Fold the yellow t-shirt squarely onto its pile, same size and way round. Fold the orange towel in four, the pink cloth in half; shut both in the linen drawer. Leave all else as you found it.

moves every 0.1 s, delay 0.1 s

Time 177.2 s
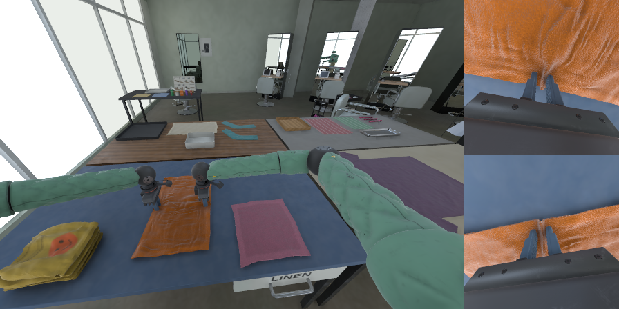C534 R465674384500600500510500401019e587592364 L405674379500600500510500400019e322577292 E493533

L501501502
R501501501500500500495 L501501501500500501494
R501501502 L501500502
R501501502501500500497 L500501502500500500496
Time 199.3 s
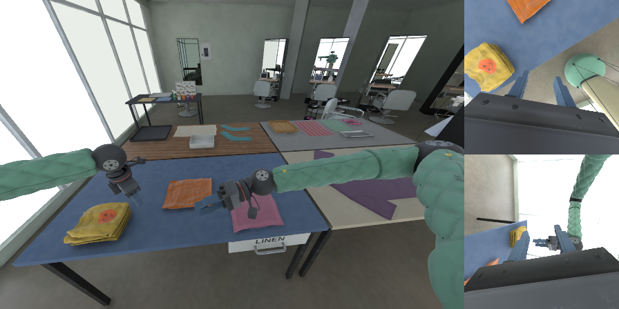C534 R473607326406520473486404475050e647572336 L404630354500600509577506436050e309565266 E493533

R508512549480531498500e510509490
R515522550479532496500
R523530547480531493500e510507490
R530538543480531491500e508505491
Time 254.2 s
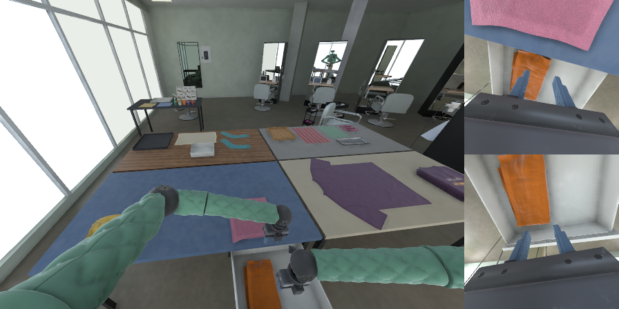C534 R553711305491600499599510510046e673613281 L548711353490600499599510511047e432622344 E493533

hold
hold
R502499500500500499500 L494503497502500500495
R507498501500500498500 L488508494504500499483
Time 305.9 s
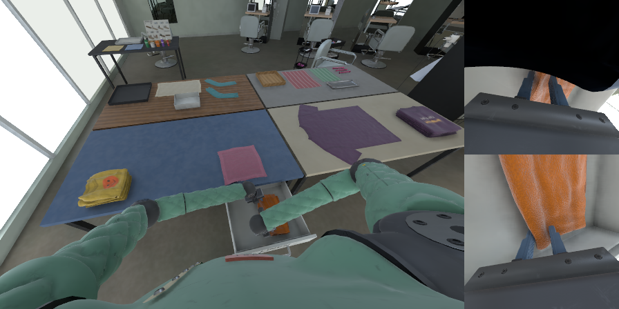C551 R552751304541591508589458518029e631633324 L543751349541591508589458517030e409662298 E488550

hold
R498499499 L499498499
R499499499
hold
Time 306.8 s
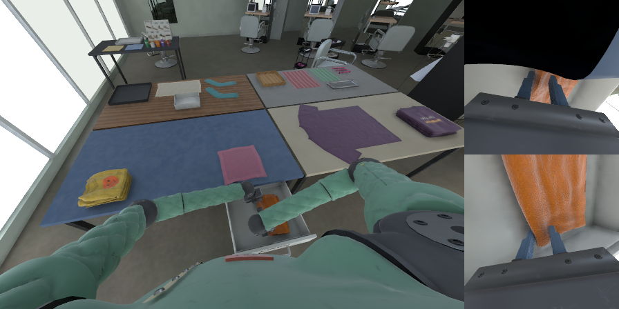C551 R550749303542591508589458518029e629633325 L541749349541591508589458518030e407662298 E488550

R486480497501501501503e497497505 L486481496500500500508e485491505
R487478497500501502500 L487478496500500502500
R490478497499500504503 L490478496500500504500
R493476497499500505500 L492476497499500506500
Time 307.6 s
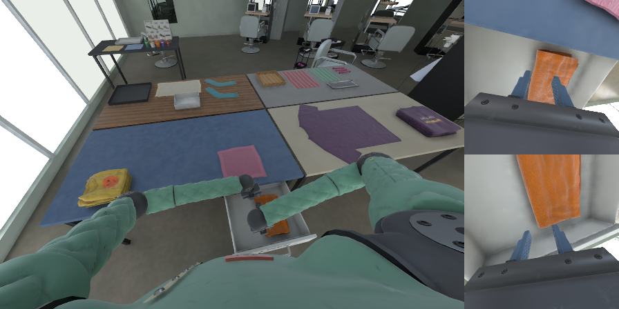C551 R542730302530595506594470518044e634626326 L533731347531595506593469519043e398655303 E488550

R494475498498500509504e519481497 L493475498498500509504
R495474499498500509500 L494474498498500510500
R495475499498500509500 L495475499498500510500
R496480499499500508500 L496479499498500508500
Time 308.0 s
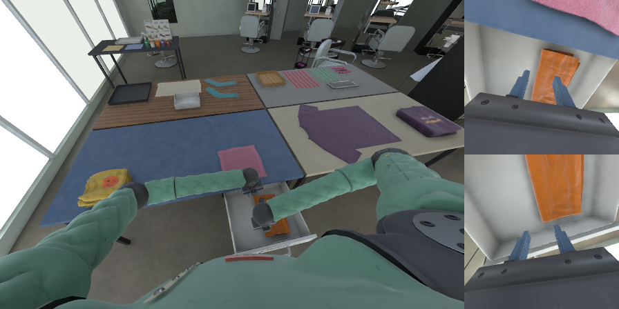C551 R540719302517599503597483519048e642619325 L530720347517598504596482520047e400648310 E488550

R497486498499500505500 L497485498499500505500
R497492499 L497492499
R498496499500500501500
hold
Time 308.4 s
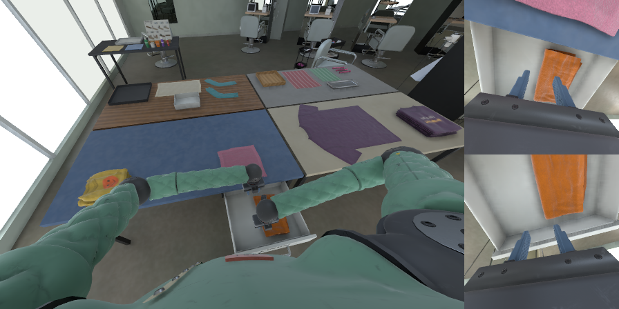C551 R538715302510599502598490519048e646614323 L529715347511599503597489520047e401645314 E488550

hold
hold
hold
R497495507 L498494507500501501500
R494490516500500501500 L495489516
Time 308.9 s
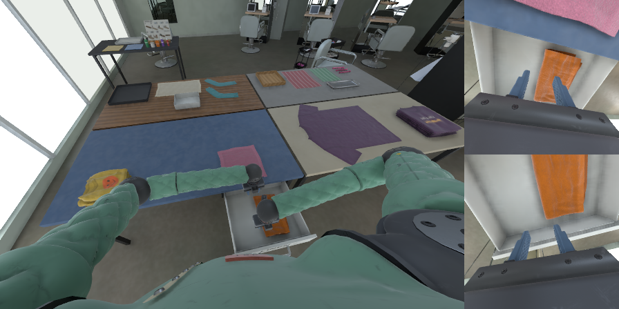C551 R539715302510600502598490519048e647614322 L529715347511599503597489520047e402645314 E488550

R492486525500500502500e500484510 L492484526499500502500e504485514
R490483532499500502500e499482513 L490481534499500503500e505481518
R488481536499500502500e498482513 L489481538e506481518
R489483536500499502500e498485511 L489483537500500502500
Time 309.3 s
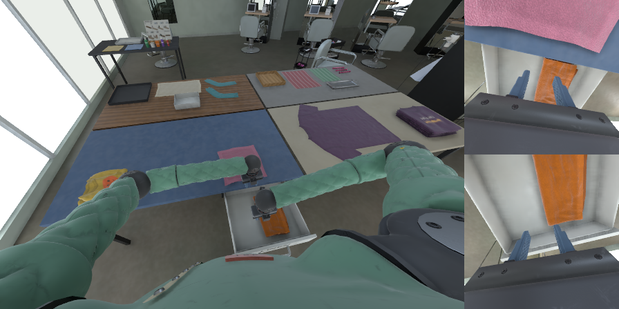C551 R536709313507600502598492519048e647609326 L527709358508600502598492519047e402639320 E488550

R489485536500499502500e496486511 L490484538500500503500
R489487537500500502500e496487511 L490486538499500503500
R489490537500500502500e494490511 L490489537
R489492537e492492512 L489491538500500501500
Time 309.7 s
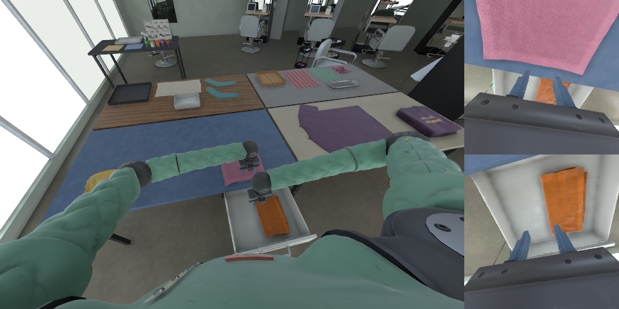C551 R531703329504600501598496520048e646603330 L523703375504600500598496519047e405632325 E488550

R489492540500500501500e490492513 L489492540
R489493538e490494512 L489493539501500501500
R489493539500500501500e489495512 L489494539500500502500
R489494540500500501500e488495513 L489493541
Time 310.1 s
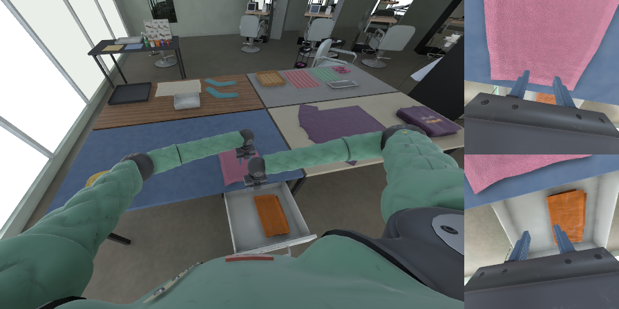C551 R527700346503600500598497520048e642600335 L518701392503600500598498519047e408626329 E488550

R490495541500500501500e487496513 L490494540
R490496540500500501500e486497513 L490496539501500501500
R491497532e487499511 L491497532
R493498523501500501500e490500508 L494497522
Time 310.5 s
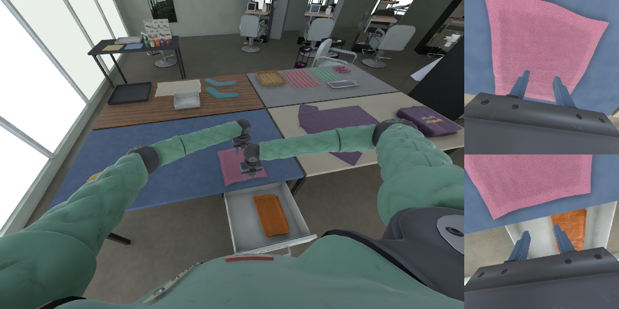C551 R523699364501600500598499520048e637598340 L514699410501600499598499519047e415621334 E488550

R496498510 L496498510
hold
hold
hold
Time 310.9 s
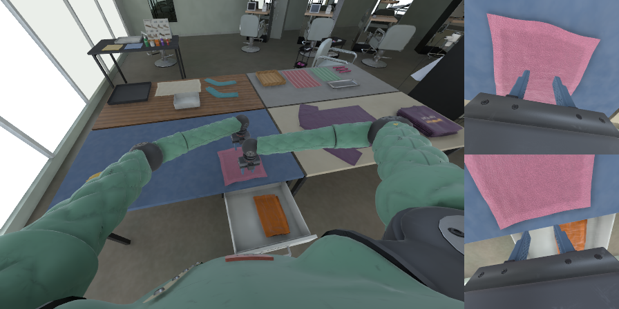C552 R521698370500600500598500520048e635597341 L513699416500600500598500519047e417619335 E488550

hold
hold
hold
R499502504 L497501503
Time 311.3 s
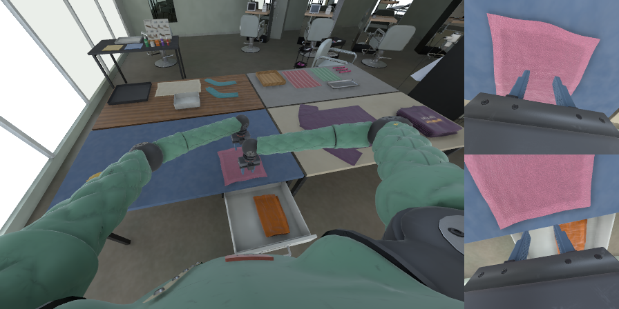C552 R521698370500600500598500520048e635597342 L513699417500600500598500519047e417619335 E488550

R498506508 L495505508
R496510512 L493510512
R495514515 L492513514
R496516515 L492516513500500501500
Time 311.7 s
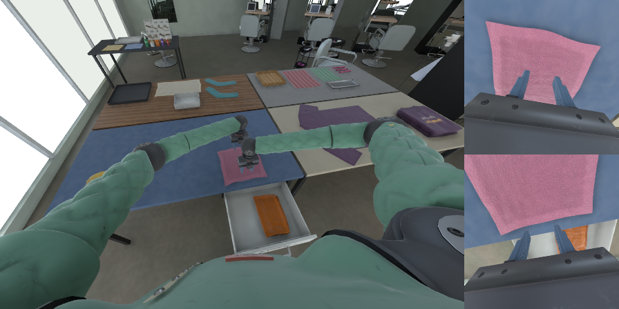C551 R520702375500600500598500520048e633598343 L511702421500600500598500519047e420620335 E488550

R497517513 L494517511
R497518509500500500500 L495517508
R498519506e486509505 L495518506
R498520504 L497520505
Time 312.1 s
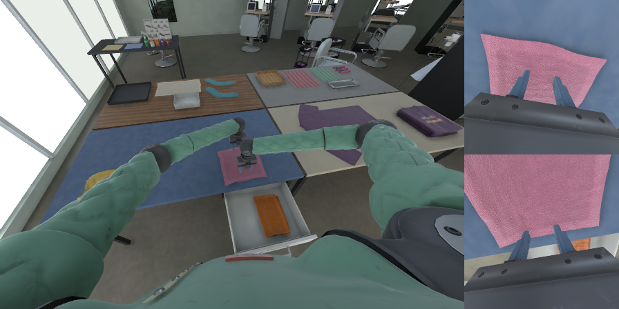C552 R519711380500600500598500520048e629602344 L508711426499600499598501519047e425622334 E488550

R498520504 L498520503
R498517502 L497517501
R498512500 L499512500
R499505499 L499504499
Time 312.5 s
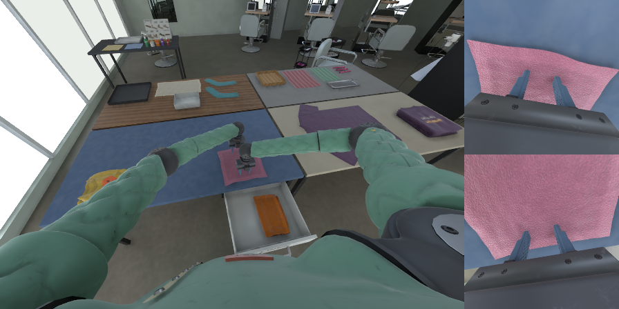C552 R519719382500600500598500520048e625607344 L508719428499600499598501519047e431625333 E488550

hold
hold
hold
R499499499
R499500499 L500499499
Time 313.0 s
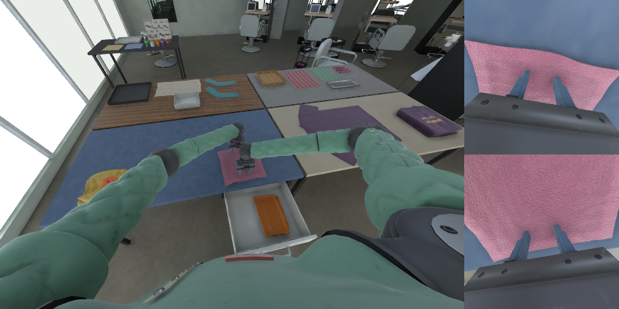C552 R519721382500600500598500520048e625607344 L508721428499600500598501519047e432625333 E488550

R499501498 L500500499
R500501498 L499501498
R500501499 L499501498
R500501499 L499501498
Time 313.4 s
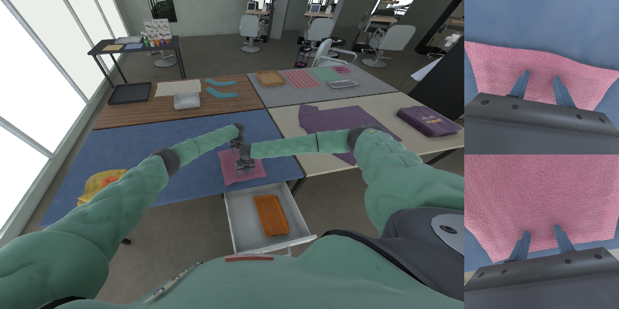C552 R519722382500600500598500520048e624608344 L508722428499600500598501519047e433626333 E488550

R499501499500500500496 L499500498500500500495
R499502499 L499501498
R500502498500501500495
hold
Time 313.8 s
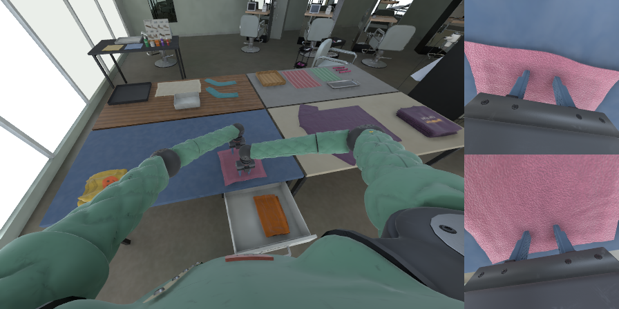C551 R519723382500600500598500520044e624609344 L508723428499600500598501519046e433626333 E488550

R500501498500500499495 L499501498500500500495
hold
R500502498500500500494 L499501497500500500495
hold
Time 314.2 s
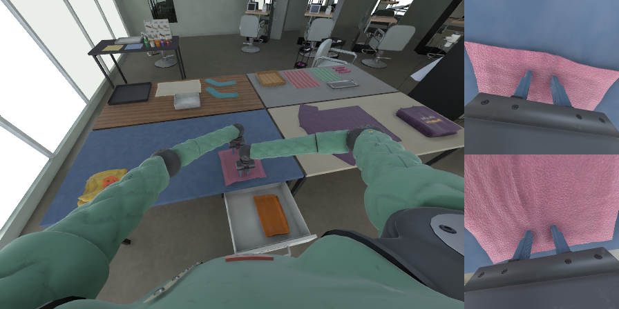C551 R519723382500600500598500519038e624609345 L508723428499600500598501519038e434626333 E488550

R500501498500500500496 L499501497500500500495
R501501497
R501501497500500500494 L499501497500500500494
L499501496
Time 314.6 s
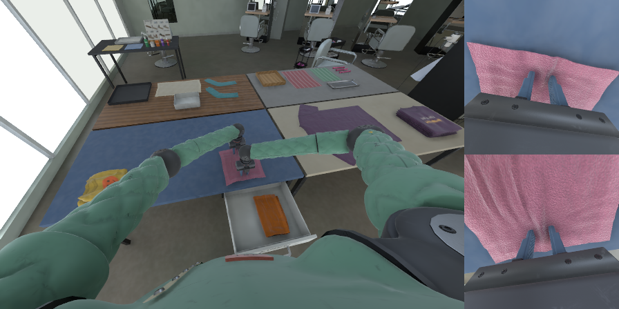C551 R519723382500600500598500519029e624609345 L508723428499600500598501519029e433626333 E488550

R500501497499500500495 L499501496500499500495
hold
R500501497500500499495 L499501497500500500494
hold
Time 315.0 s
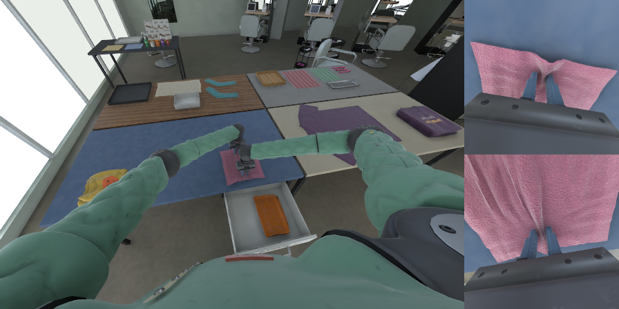C551 R519723382500600500598501519018e624609344 L508722428500600500598500520019e433626333 E488550

R500501497500500500496 L499501497499500500496
R500501496
R500501496499500500497 L499500497500500500497
L499501496
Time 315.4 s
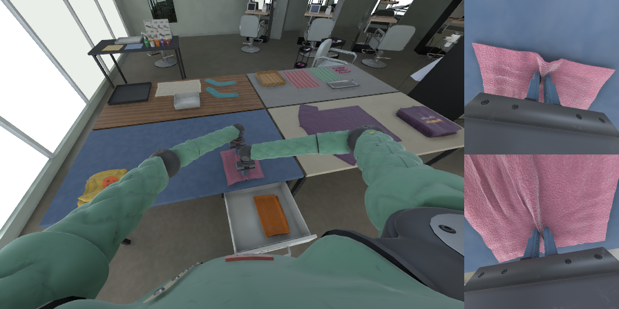C551 R519723381500600500598500519010e625609344 L508722427500600499598501519010e433627333 E488550

R500502497
R500501496
L499501497
hold
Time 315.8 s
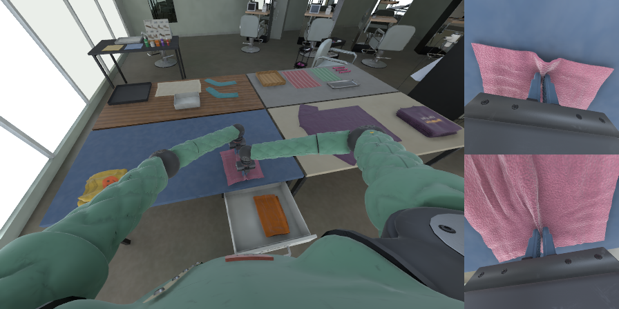C551 R519723381500600500598500519007e625609344 L508722427500600500598500519006e432627332 E488550

hold
R500502497
hold
R500501497
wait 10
R500502497
L499502498
hold
R500501497 L499501498
hold
R500502498
hold
hold
R500501498
hold
hold
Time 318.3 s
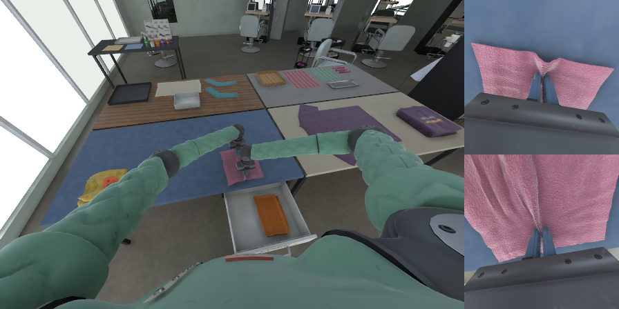C551 R519723381500600500598500519007e625609344 L508722427499600500598501519006e432627333 E488550

hold
hold
hold
hold
hold
hold
hold
hold
hold
hold
hold
hold
hold
R500502498
hold
R500501498
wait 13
L499500498
R500500497
R500499497501499499500 L499499498
hold
R499498498 L499498498
hold
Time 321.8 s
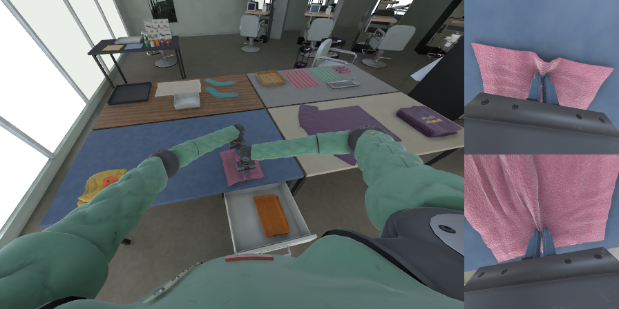C552 R519722381500600501598500520007e625609344 L508722426499600500598501519006e432627332 E488550

hold
R500494498 L499493498
R499488498 L500488499
R499482498 L501482499501500499500
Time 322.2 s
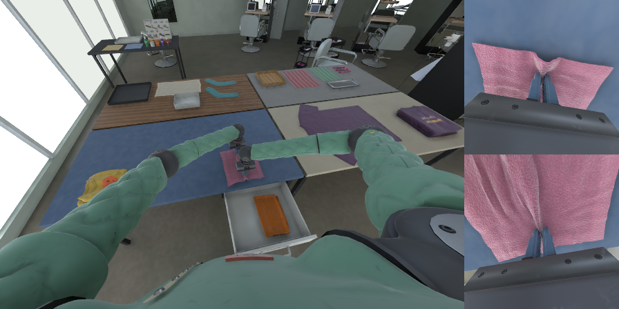C552 R519722380500600500598500520006e625608343 L508721426499600499598501519006e431627332 E488550

R499478498 L501478498
R499476498 L500476499
R499477498 L500476499
R498477497e501491504 L500476498
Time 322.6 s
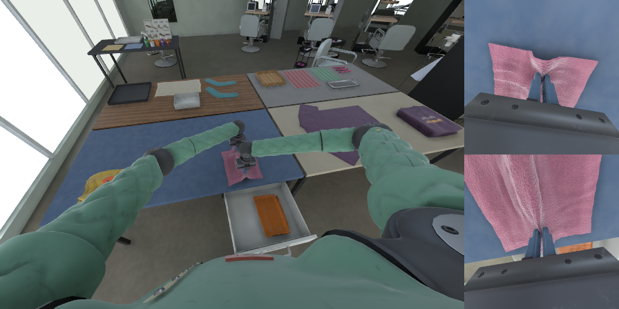C552 R519714380500600501598500520006e628605343 L509714426500600500598500519006e427624333 E488550

R498477497e501490504 L500476498
R498477497499500500500e501492503 L499477498
R499477497e501492502 L499477498e503489506
R498476496e502492502 L499476497
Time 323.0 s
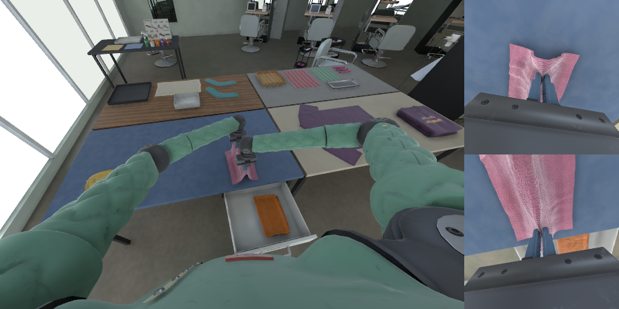C552 R519703379500600500598500520006e630600344 L509703426500600500598500519006e423621334 E488550

R498477495e501493502 L498476496
R498478494e501493502 L498477495
R498476494 L498476494
R498476494 L497476493
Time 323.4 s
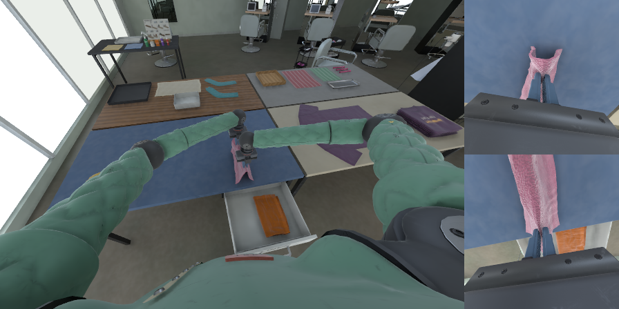C552 R518694378500600500598500520006e632596344 L509694424500600500598500519006e418617336 E488550

R498479493 L498478493
R498482494 L498482494
R499487495 L498487495
R499492497 L498492497
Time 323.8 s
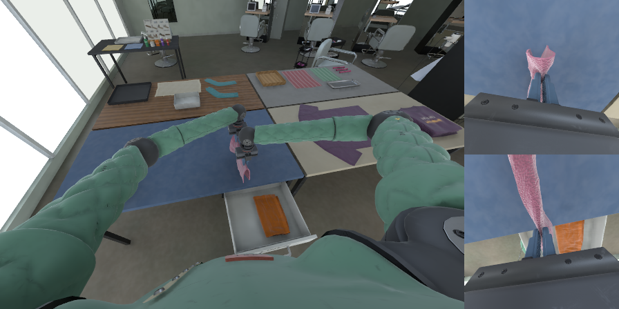C552 R518685376500600500598500520006e634593344 L508685422500600500598500519006e414615337 E488550

L499496499
hold
hold
hold
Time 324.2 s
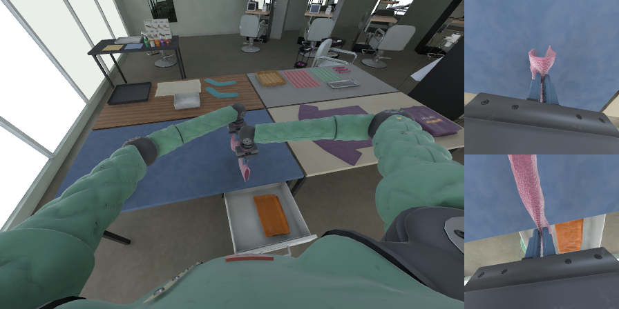C552 R517684376500600500598500520006e634592344 L508684422500600500598500519006e413614337 E488550

hold
hold
R499498497
hold
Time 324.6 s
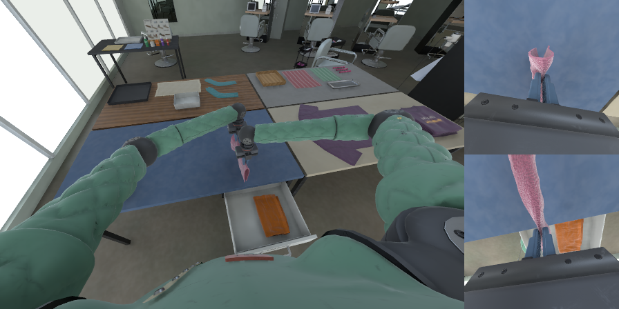C552 R517684376500600500598500520006e634592344 L508684422500600500598500519006e413614337 E488550

hold
hold
hold
hold
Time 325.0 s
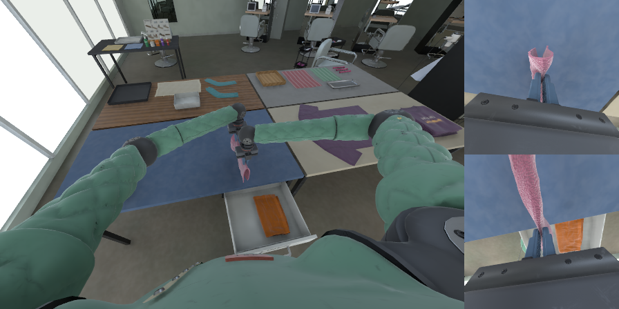C552 R517683375500600500598500520006e634592344 L508684422500600500598500519006e413614337 E488550

hold
hold
hold
hold
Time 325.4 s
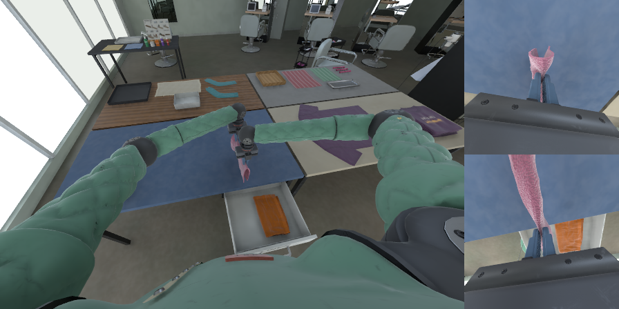C552 R517683375500600500598500520006e634592344 L508684422500600500598500519006e413614337 E488550

hold
hold
hold
hold
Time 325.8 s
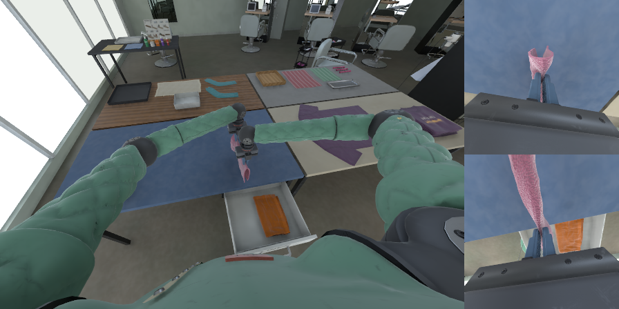C552 R517683375500600500598500520006e634592344 L508684422500600500598500519006e413614337 E488550

hold
hold
hold
hold
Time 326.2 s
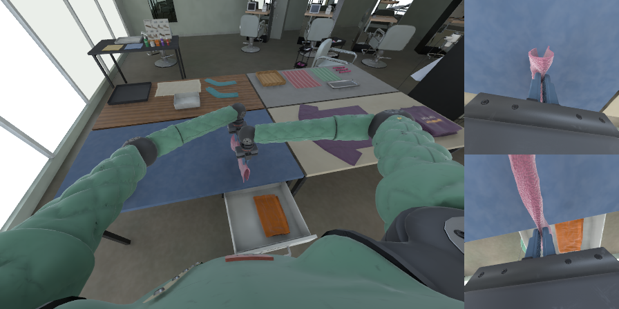C552 R517683375500600500598500520006e634592344 L508684422500600500598500519006e413614337 E488550

hold
hold
hold
hold
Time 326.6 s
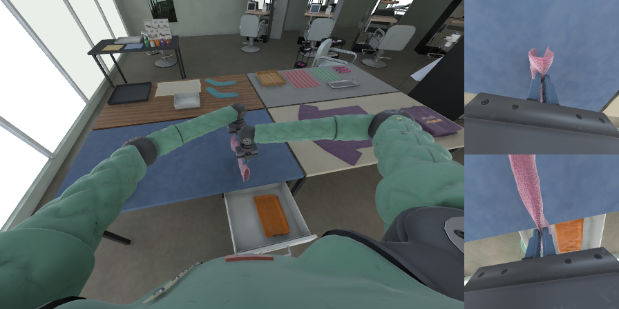C552 R517683375500600500598500520006e634592344 L508684422500600500598500519006e413614337 E488550

hold
R497498492 L497498492
R494498485 L494497485
R490498478500501501500 L491497478
R488497473e495504503 L488497473500500501500e485503495
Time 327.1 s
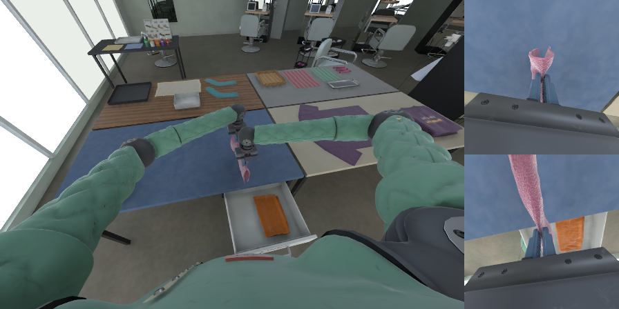C552 R516683372500600500598500520006e633593344 L507683419500600500598500519006e410615335 E488550

R488497470500500501500 L488497470
R488497470 L488497469500500501500
R489498470 L488498468
R489498470500500501500 L489499469499500501500
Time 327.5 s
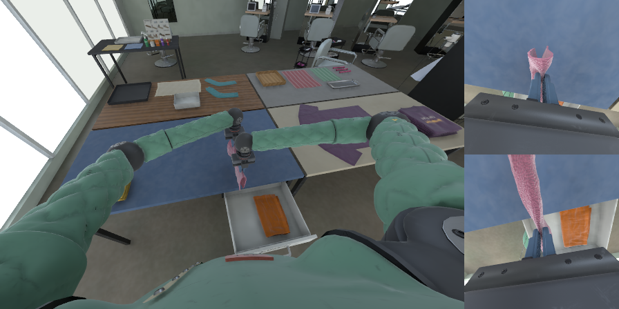C552 R512683363498600500598502519006e632595345 L503682409499600501598501519006e400616332 E488550

R488499469 L489499469
R489499470e491507503 L489498469500500501500e486503493
R489498469499500501500e491506504 L488499469500500501500e485502492
R489499470 L489499469499500501500e486503492
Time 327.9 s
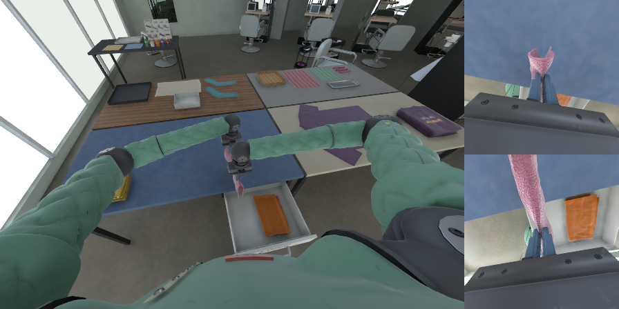C551 R506682349497600500598503519006e630599345 L497682394498600500598502519006e391619328 E488550

R489499469500500501500 L490500468499500501500
R489499468500500501500 L489500467499500502500
R490500467499500501500 L490500466
R490500467499500502500 L490499467500500501500
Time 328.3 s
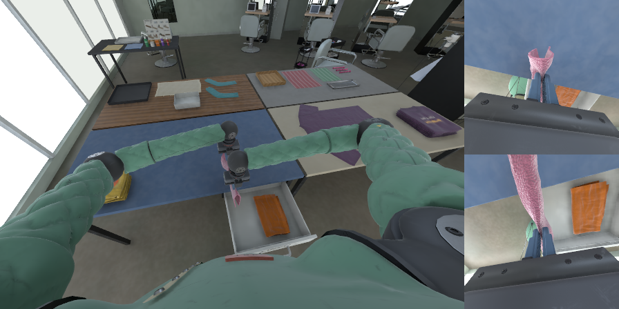C551 R503682337496600500598504519006e627603346 L494682383496600500598504519006e383620324 E488550

R489500466e490512501 L490500467500500502500
R489500466500500501500e488511503 L489501467
R490501467500500501500e488513501 L490501467499500501500
R491501468499500502500e490513499 L490501468499500502500
